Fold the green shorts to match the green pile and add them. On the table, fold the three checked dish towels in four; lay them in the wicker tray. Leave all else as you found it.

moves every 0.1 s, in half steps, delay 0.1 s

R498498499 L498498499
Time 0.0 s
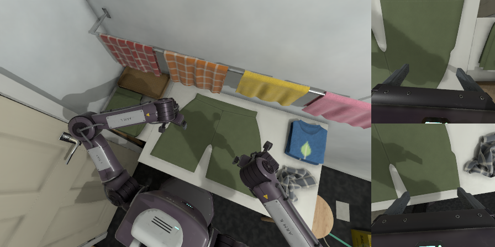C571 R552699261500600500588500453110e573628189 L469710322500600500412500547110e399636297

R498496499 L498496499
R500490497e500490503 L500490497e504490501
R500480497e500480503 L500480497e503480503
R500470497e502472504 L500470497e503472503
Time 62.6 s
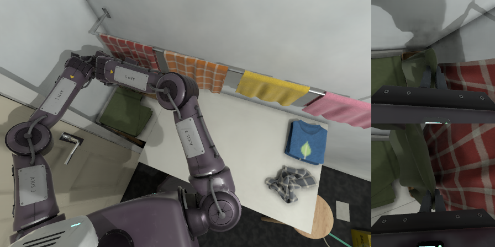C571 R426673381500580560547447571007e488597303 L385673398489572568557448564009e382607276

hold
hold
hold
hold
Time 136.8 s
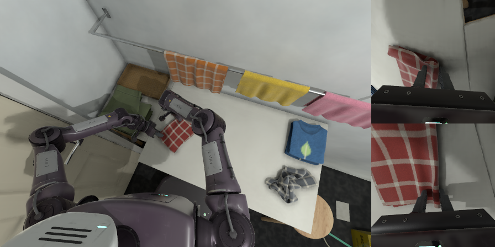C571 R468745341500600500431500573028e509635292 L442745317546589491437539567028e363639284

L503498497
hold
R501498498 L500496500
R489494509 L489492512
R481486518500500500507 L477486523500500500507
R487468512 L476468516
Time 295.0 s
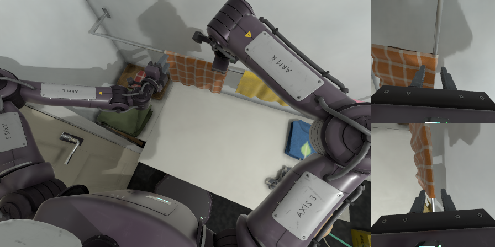C571 R524634354505592538535463586035e558567263 L470642369538519591507402518035e375583303

R501508498 L503500505
R503518503 L507502514e503522505
R505526507 L511502520e502530507
R503528508 L512504529e506534508
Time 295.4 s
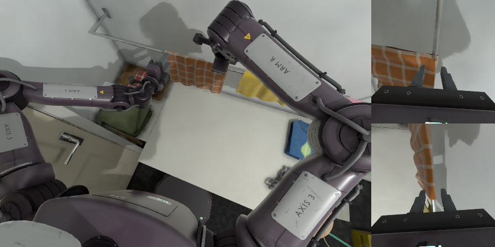C571 R524636354505592538535463586035e558569264 L471642371538519591507402518035e375585303

R503532508 L512504529e509532508
R505532507 L512504526e512526508
R503522505 L510500519
R502514501 L508498512
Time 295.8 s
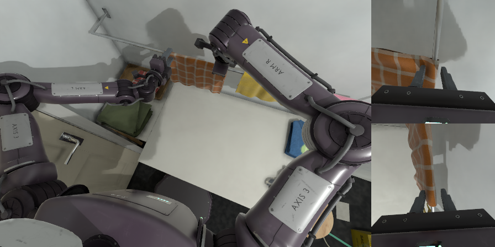C571 R525644357505592538535463586035e558572265 L474643378537519591507402518035e376591305

R501506498
L500500497
hold
L498498499
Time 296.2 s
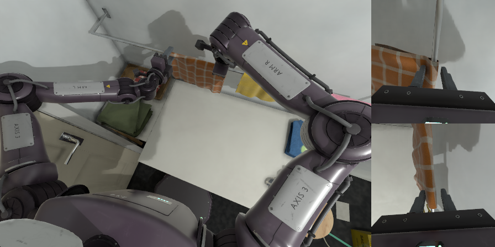C571 R525646358505592538535463586035e558573266 L475644380538519591507402518035e377591305

hold
hold
hold
hold
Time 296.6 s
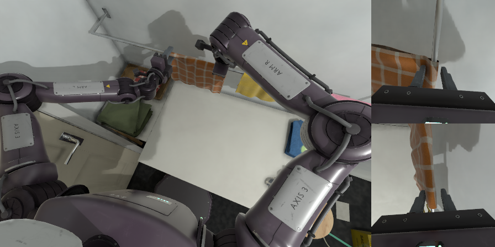C571 R525646358505592538535463586035e558573266 L475643380538519591507402518035e377591305

R498498496500500500497 L500498497500500500497
R498498496500500500497
R500498497500500500497
hold
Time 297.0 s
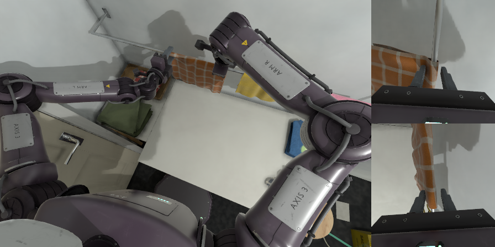C571 R525646357505592538535463586032e558573266 L475643380538519591507402518035e377591305

R501500496500500500497
L501498496502500501497
R501498496500502500497
R500498497 L500498497500500500497
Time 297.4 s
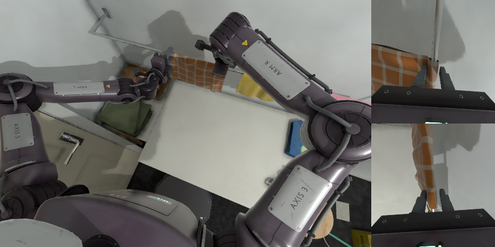C571 R525646357505592538535463586026e558573266 L475643380537519591508402518029e377591305

R500498497500500500497
L500498497500500500497
R500498497500500500497 L500498497
L500498497501500498497
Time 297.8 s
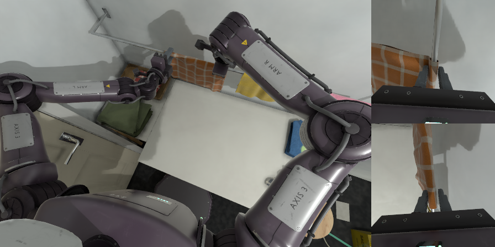C571 R525646357505592538536463586020e557573266 L475643380537519591508402518023e377591305

R500498497502500501497
L500498497500500500497
R501498498500500500497
L500498497500500500497
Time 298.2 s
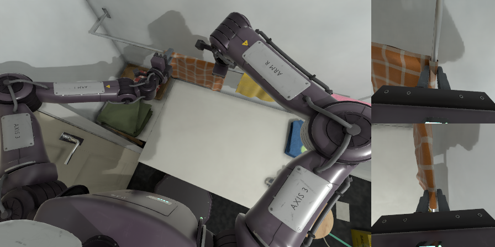C571 R525646357505592538536463586015e558573266 L475643380538519591507402518017e378592305

R501498498501500498497
L501498498500500500497
R501498498502500501497
R500498500502500501497 L500498497500500500497
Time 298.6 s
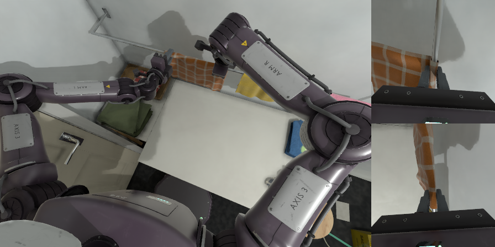C571 R525646357505592538536463586015e558573266 L475644380537519591507402518014e377592305

R500498500500500500497
L501498498500500500497
R501498498501500498497 L500498497500500500497
R503498500501500498497 L500498497501500498497
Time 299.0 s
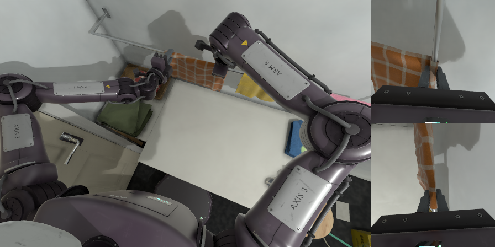C571 R525646357505593538536463586015e557573266 L475644380537520591507402518014e377592305

R501498498502500501497 L501498498501500498497
hold
hold
R501494498 L498496496
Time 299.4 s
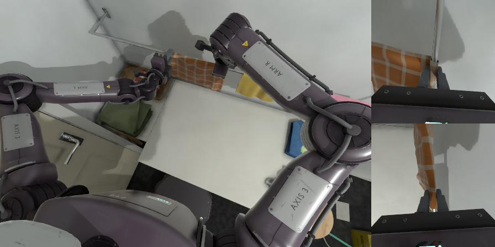C571 R525646357505592538536463586015e558573266 L475644380538519591507402518014e378592305

R500490497 L497496492
R500486497 L496496489
R500484494 L495494485
R500482494 L495494485
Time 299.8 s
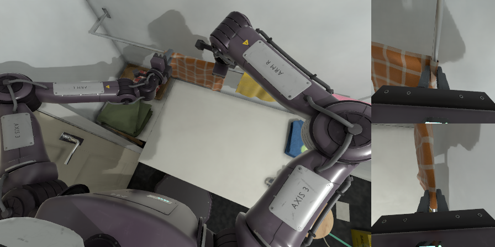C571 R525645357504593537536464586015e558573266 L474643379538519591507402518014e377592305

R500482494 L496494486
R500484494 L496494486
R498484496501500498497 L495494488502500501497
R498484496501500498497 L495494488502500501497
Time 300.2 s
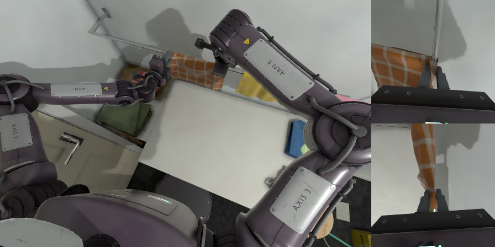C571 R525643356505593538536463586014e558572265 L474643377538519591507402518014e376591304

R498486496501500498497 L496496489500500500497
R501492496500500500497 L498498490
R501492496 L498500493500500500497
R500490494500500500497 L497498492
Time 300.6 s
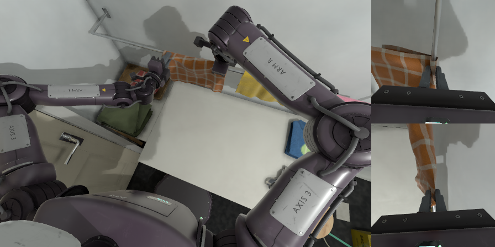C571 R524641356505593538536463586009e558571265 L473642375538519591507402518011e374591304

R498490493 L496496489
R500494494501500498497
hold
L500500497500500500497
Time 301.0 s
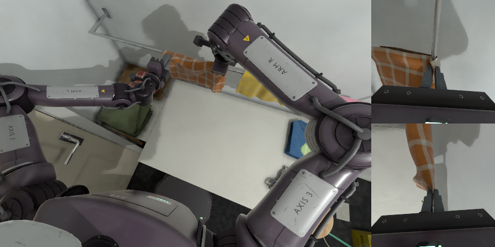C571 R524639355505592538535463586002e558570264 L472642374537519591507402518007e374591303

R500498497500500500506
hold
hold
hold
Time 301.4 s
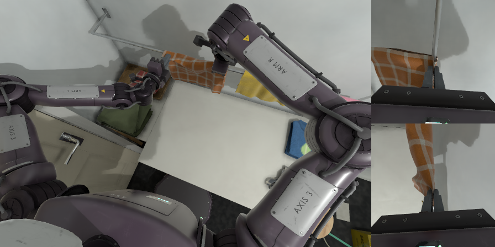C571 R524639355505592538535463586003e558570264 L472642374537519591507402518003e374591303

hold
R503498497 L501498496
hold
hold
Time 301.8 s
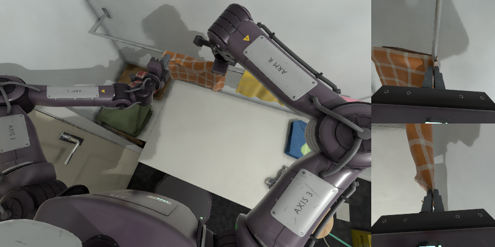C571 R524639355505592538535463586003e558570264 L472642373537519591507402518003e374591303

L498498496
hold
hold
hold
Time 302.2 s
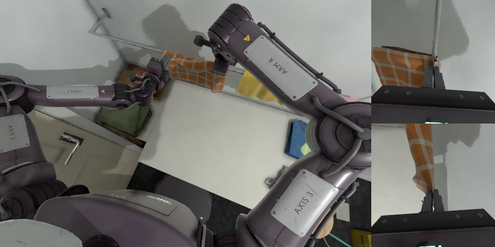C571 R524639355505592538535463586003e558570264 L472642373537519591507402518003e373591303

hold
hold
hold
hold
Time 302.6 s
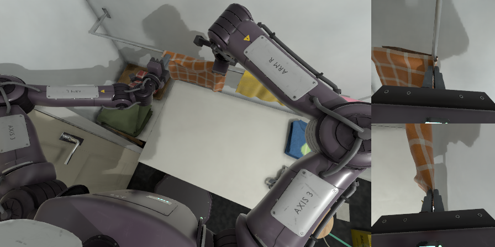C571 R524639355505592538535463586003e558570264 L472642373537519591507402518003e373591303

hold
hold
hold
hold
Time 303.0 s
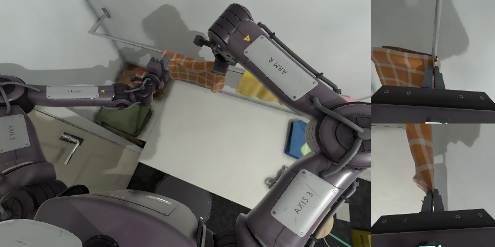C571 R524639355505592538535463586003e558570264 L472642373537519591507402518003e373591303

hold
hold
hold
hold
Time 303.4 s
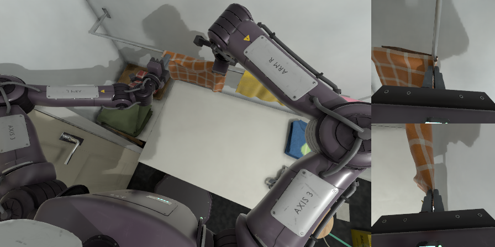C571 R524639355505592538535463586003e558570264 L472642373537519591507402518003e373591303

hold
hold
R496500489507500498490 L501500493495500503500
R495500482514500496500 L499500489486500507500
R492500472519500493500 L496502483479500508500
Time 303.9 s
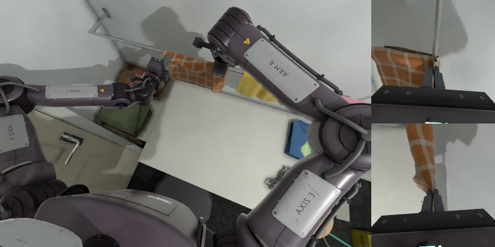C571 R524640354506591541535459585003e559570264 L472642373537523590509403521003e373591303

R491502468521500492500 L493504478475500510500e488510492
R488506468524500491500 L491504476472500510500e498504496
R489510470524500491500 L488504477472500510500
R489514470524500491500e509500489 L490506475474500512500
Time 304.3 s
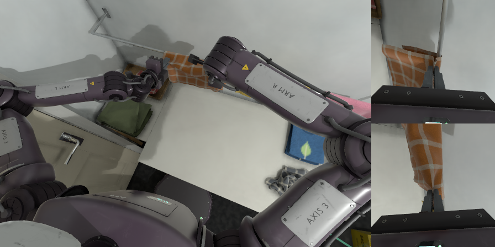C571 R522640348512582556531443576002e565571259 L471643369535542584516409539003e369593301

R489516470523500488500e504500495 L490506472473500513500
R489514470525500490500 L488506471473498513500
R488516468521500492500 L487504470474498512500
R488520465512500495500 L488506468479498508500
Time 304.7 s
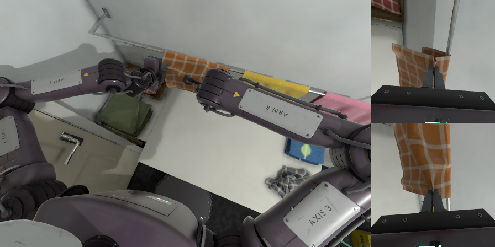C571 R519644342518570570527429565002e567571256 L468645363530561573523420556003e372591302

R488526465504498498500 L488510468488498505500
R486532464 L488520465493498505500
R486536464496498502500 L485530466495498503500
R485542466494498500500 L485540463496498502500
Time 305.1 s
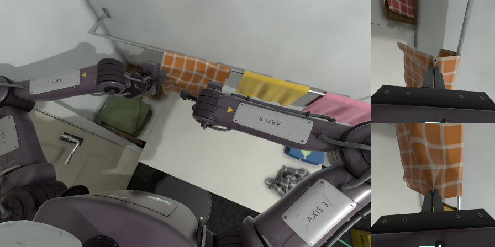C571 R517651334518567572525426563002e568574257 L466648356527568568525427563003e373590303

R485548466494498500500e494514513 L485548463496498502500
R485550466496498502500e495516512 L485554460496498502500
R485554463496496502500e498524511 L484560457496498502500e494518500
R486558464496498502500e499530513 L484564454496498502500
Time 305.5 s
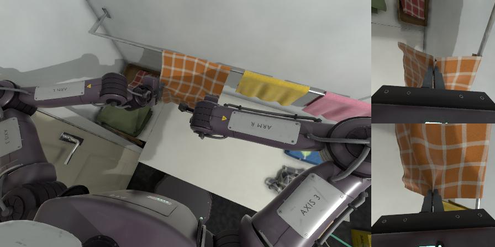C571 R513662327516570569525429566002e566577260 L462660348525571566525429566003e371595302

R488558465496498502500e495530514 L483566456496496502500
R490546472496498502500e496524510 L486554464496498502500
R492532479e498516506 L491536474
R496516489 L495518485499500502500
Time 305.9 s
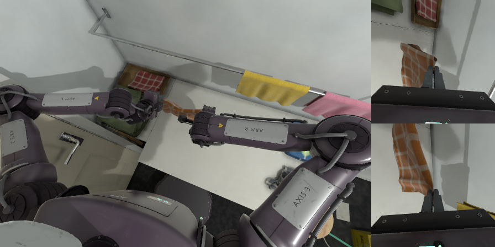C571 R511673321514573567525432569002e566583263 L459673340523573565525432569003e370599301

L498504493
R500498497
hold
hold
